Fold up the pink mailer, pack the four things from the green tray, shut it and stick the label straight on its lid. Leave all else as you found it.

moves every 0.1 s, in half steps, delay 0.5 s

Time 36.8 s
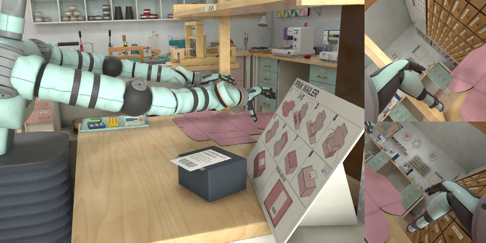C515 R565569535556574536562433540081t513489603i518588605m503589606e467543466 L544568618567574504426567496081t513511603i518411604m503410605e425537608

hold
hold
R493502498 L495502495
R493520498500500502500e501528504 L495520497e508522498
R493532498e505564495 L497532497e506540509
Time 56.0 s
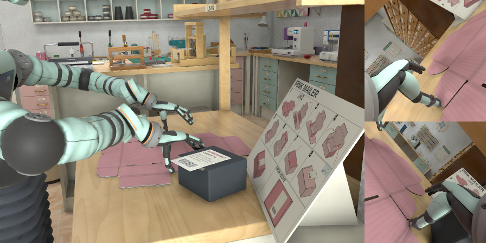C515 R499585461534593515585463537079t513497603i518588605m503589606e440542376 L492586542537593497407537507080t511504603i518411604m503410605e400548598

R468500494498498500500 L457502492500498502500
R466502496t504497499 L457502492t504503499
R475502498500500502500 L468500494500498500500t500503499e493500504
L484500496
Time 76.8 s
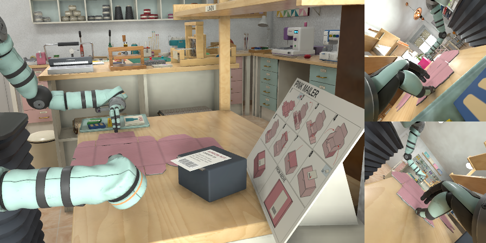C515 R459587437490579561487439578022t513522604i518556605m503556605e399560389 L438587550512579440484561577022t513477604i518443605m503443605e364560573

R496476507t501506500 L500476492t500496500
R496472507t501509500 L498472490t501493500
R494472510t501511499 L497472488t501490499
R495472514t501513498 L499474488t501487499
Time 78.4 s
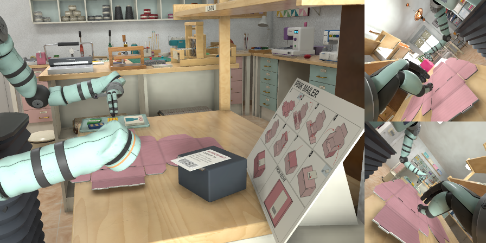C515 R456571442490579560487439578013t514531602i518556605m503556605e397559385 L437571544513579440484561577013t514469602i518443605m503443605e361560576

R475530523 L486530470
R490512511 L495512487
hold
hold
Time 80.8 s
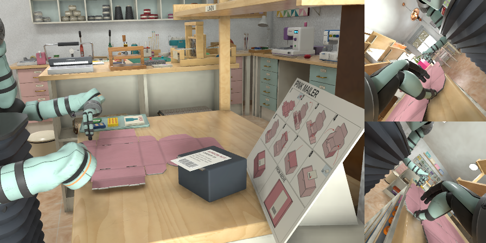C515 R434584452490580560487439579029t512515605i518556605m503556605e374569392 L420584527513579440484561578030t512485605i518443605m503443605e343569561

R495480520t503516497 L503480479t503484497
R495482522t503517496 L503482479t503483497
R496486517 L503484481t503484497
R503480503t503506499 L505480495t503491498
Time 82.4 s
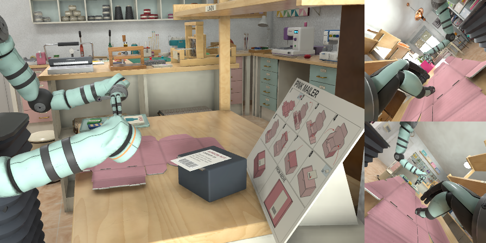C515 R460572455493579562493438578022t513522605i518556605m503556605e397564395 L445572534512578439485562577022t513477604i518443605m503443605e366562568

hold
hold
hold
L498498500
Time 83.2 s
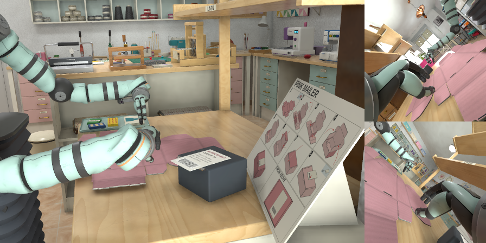C515 R478576456514579560518438577022t513522605i518556605m503556605e399565405 L462576540513579439484562577022t513477604i518443605m503443605e386553567

R498498499
hold
hold
R499518504500494500500 L501518496
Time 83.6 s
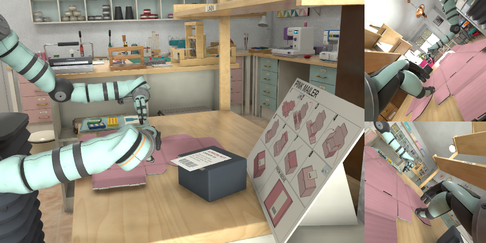C515 R479577456514579560518438577022t513522605i518556605m503556605e399565405 L463577540513579440484562577022t513477604i518443605m503443605e386553567

R502536508500486500500 L502538493
R501538506500488500500 L503538495
R501530504500494500500 L503528497
R499522502498496500500 L500520498
R496512501 L498514499
R496506507 L498506492
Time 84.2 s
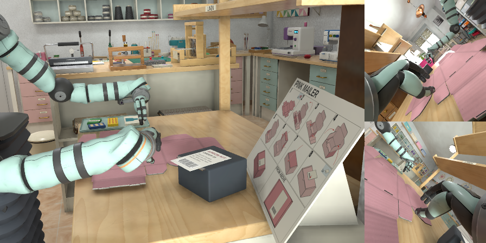C515 R479579456513579560517438577022t513522605i518556605m503556605e400565405 L463578540513579440484562577022t513477604i518443605m503443605e387553567

R495502514 L499500486
R496500517t500497500 L502500483t499502501
R496498517 L502498483t499503501
R498496515t501498500 L501496485
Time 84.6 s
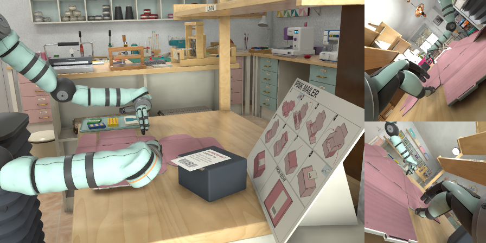C515 R479586457509579561512438578022t513522605i518556605m503556605e403563407 L464586539513578439484562577022t513477604i518443605m503443605e389552564

R499494511 L501494489
R500486508t503503500 L502486491t500497500
R498476507t504506500 L500476490
R496470509t504508500 L500470490t500493499
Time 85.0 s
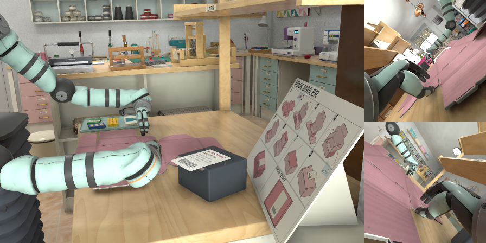C515 R479587459509579560512439578021t512523604i518556605m503556605e403563408 L464587537513579440484562577022t513478604i518443605m503443605e389553563

R495470512t504510499 L497470488t501491499
R493472514t505512499 L499472486t501489498
R496474516t505514498 L500474484t502487498
R496478517t507515498 L501478481t503486498
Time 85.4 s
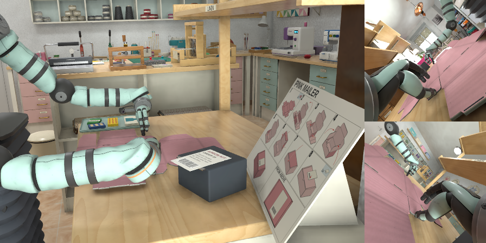C515 R479585460509580560512439579028t510516605i518556605m503556605e403564408 L464585536513579440484561578028t512484605i518443605m503443605e389553563

R495480522t507516498 L503480479t503486498
R495482522t507515497 L501482479t503486497
R496484517t507513498 L500484484t503488498
R500480500t505505499 L499478496t503494499
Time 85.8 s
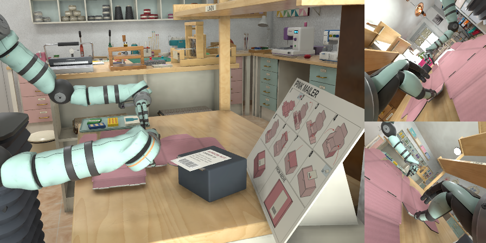C515 R478579462509580560511440579030t510514605i518556605m503556605e403563407 L464579534513579440484561578029t511485605i518443605m503443605e387554564

R501474481t498495501 L495470505502500500500t500505501
R500480473t496491502 L492476492515496494500t499508502
R500490473 L491486473527494491500t499508501
R502498475t498495501 L493492463533492492500t499505501
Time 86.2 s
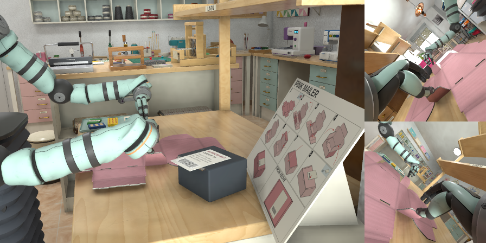C515 R478574465509580560511440579017t513527603i518556605m503556605e403563407 L465574531513579441484561578018t511474604i518443605m503443605e388554564

R504502476e504498499 L496496458535492491500
R504504483e502500501 L499502455534492489500e496514476
R501506487 L499508455532494488500e499514469
R498508490 L500514451532496488500
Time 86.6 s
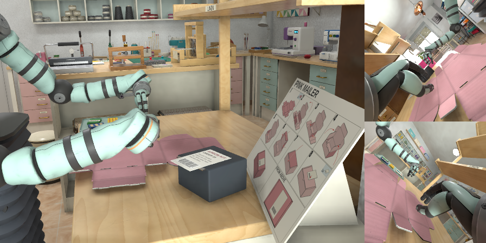C515 R478571462509579560512439578017t515527604i518556605m503556605e404563405 L465570530515582445484557580017t513473604i518443605m503443605e386555565

R499508494 L502522450534496487500
R500508498 L504526450534496487500
R498508499 L504526451532498488500
R498510499 L502534465524498490500
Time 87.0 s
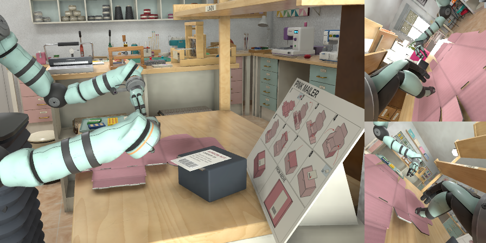C515 R479572457509579561512439578021t513523605i518556605m503556605e404562404 L464571522523592469482535592022t512478605i518443605m503443605e383558562

R498512499 L499540478515498494500
R498506500 L499524488508500498500e499502494
Le503498503
hold
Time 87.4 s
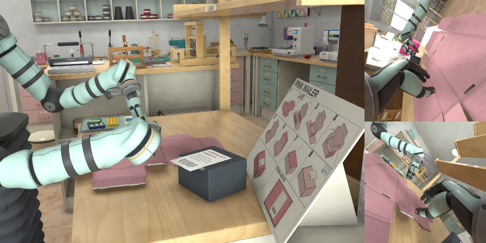C515 R479574456509579561512439578021t513523605i518556605m503556605e404562403 L466576512532594494481512597022t512478605i518443605m503443605e384560555

hold
hold
hold
hold
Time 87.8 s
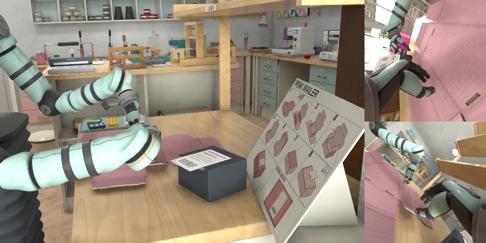C515 R479577456509579561512439578021t513523605i518556605m503556605e404562404 L467583506537593507481500598022t512478605i518443605m503443605e383562551

R496496501
L498498500
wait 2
R499520504500504500500 L498508500
R498540509500508500500 L500518502
R497538511 L500522502
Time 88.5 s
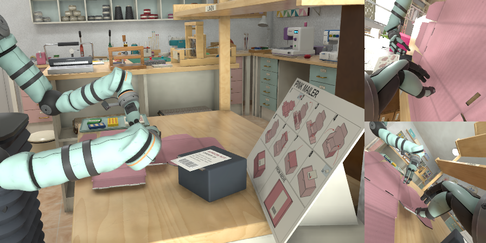C515 R479577456509579561512439578021t513523605i518556605m503556605e404563404 L467583506537593507481500598022t512478605i518443605m503443605e383561551

R497528511500504498500 L500520502
R495512514 L500512502
R494500518500500500500 L499506502
R498488517 L499506502502500500500
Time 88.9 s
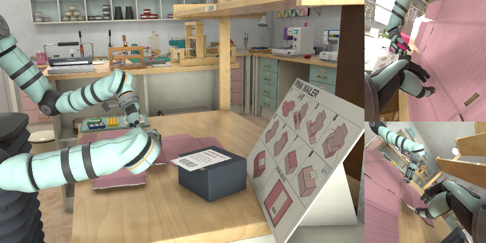C515 R479580456510579560513439578021t513523605i518556605m503556605e403563405 L467585506536593507481500598022t512478605i518443605m503443605e383562551

R499476515
R497470513502500500500
R496468516506500499500 Li500498501
R494468518510500498500
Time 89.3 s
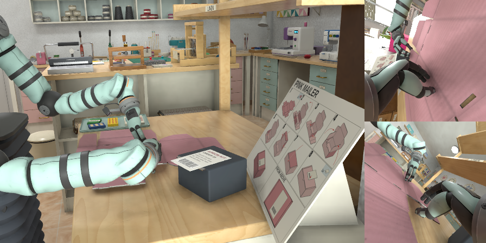C515 R479585459512579560515439577021t513523605i518556605m503556605e401565408 L467588506537593507481501598022t512478605i517444605m503443605e382562550

R493472522514500497500t499500500e498500499
R494478526516500496500e498500500 Li501497502
R495484528514500499500e497502505 L501506504
R494490532512500499500e499502502
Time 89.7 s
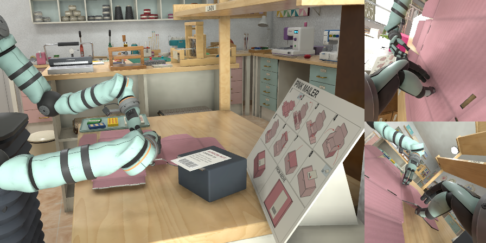C515 R478581462512578561515438577022t513522605i518556605m503556605e401565408 L467588506537593507481501598022t512478605i517445605m503443605e382562550

R494494532510500498500t500501499e500500498 Li501496501
R494500534502500500500e503498497
R494502532496500501500t501501499e504498501 Li501495501
R497500519496500501500
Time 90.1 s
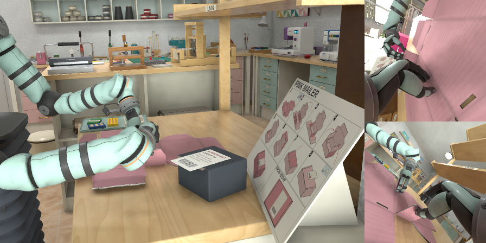C515 R477575467514571569513430570023t512521605i518556605m503556605e400565409 L467588506537593507481501598022t512478605i517445605m503443605e382562550

Rt501501500
hold
Rt501501501 Li501495501
hold
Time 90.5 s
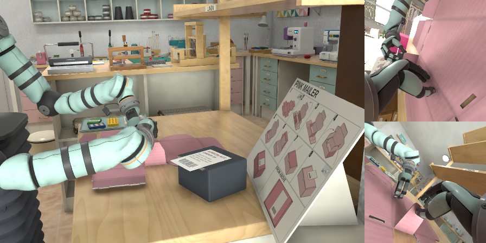C515 R476575475514569571513427567022t512522604i518556605m503556605e400565409 L467588506537593506481501598022t512478605i518445605m503443605e382562550

Li501494501
R500500502
hold
hold
Li501494501
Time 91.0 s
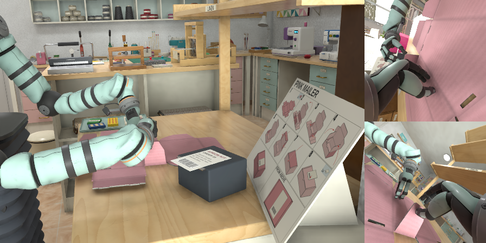C515 R476575476514569571513428568022t513522604i518556605m503556605e400565409 L467588506537593506481501598022t512478605i518445605m503443605e382562550

hold
Rt500499500
R500500506492500500500 Li501494501
R499504519476500504500
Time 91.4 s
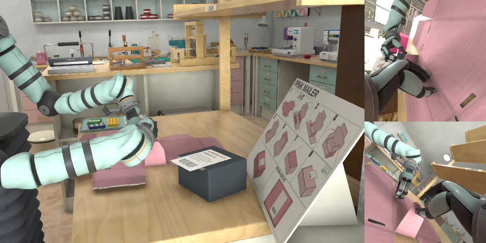C515 R476575476514569571513428568021t513523605i518556605m503556605e400565409 L467588506537593506481501598022t512478605i518444605m503443605e382562550

R499506527467500506500
R499508527465500507500
R498510525463500507500 Li501494501
R498512525463500509500t500500499
R499514523465500509500
R499518521465500507500t500501499 Li501494502
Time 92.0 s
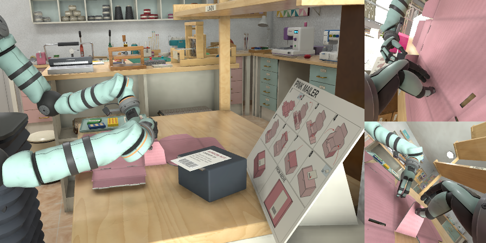C515 R476576478513575564514434574022t513522605i518556605m503556605e402564409 L467588506537593507481501598022t512478605i518444605m503443605e382562550

R499520521465500507500t500501500e531480527
R500524518465500507500
R500496510472500505500 L494494501
R501442498 L487476499
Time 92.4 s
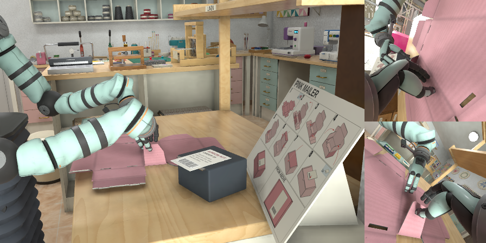C515 R475580483508591541517459589023t513521605i518556605m503556605e409560408 L467588506537593507481501598022t512478605i518444605m503443605e382562550

R496412484502500500500 L466462494i500497500
R489412472510498500500 L437464489i499504499
R476434461516490498500 L418476485i499505499e450522506
R461462452520480499500 L410488485e441526502
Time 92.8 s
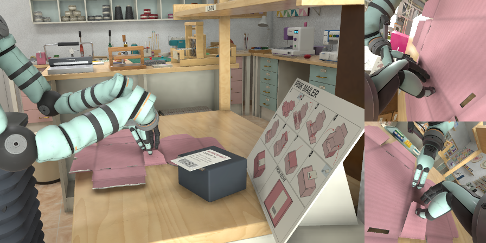C515 R475585487503599514519485597022t513522604i518556605m503556605e416556413 L467588506537593507481501598022t512478605i518444605m503443605e382562550

R451482444523474501500 L412496485e439522503
R448492441523472501500 L418504485e439518503
R446496439523470501500 L420510487i500501500e436516501
R442498440523470501500 L420512487e434516500
